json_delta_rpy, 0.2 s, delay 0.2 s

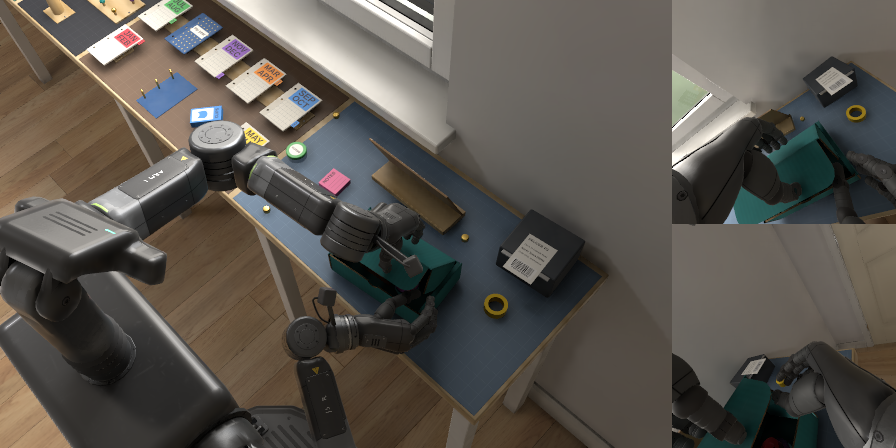R 434 -109 939, 94 12 -31, 13 -99 3, 13, tips 15 33 125, 20 60 125, 4 61 125, -13 59 121, -27 58 109. L 462 -33 982, 0 0 -100, -99 -13 0, 60, tips 14 -9 125, 21 -84 125, 4 -84 125, -12 -85 122, -27 -86 109. Base. Camera 46 -438 2007, 31 44 -84, 72 -69 -9

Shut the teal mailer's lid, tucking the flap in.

{"right": {"position": {"x": -0.7, "y": -14.4, "z": -2.8}, "rotation": {"roll": -9.3, "pitch": 3.5, "yaw": 10.6}, "grip": 0.43, "middle": {"middle_x": 0.0, "middle_y": 1.6, "middle_z": 0.0}, "ring": {"ring_x": 0.0, "ring_y": 3.0, "ring_z": 0.1}, "little": {"little_x": 0.6, "little_y": 2.0, "little_z": 0.1}}, "left": {"position": {"x": 0.2, "y": -0.8, "z": -0.1}, "grip": 0.62}}
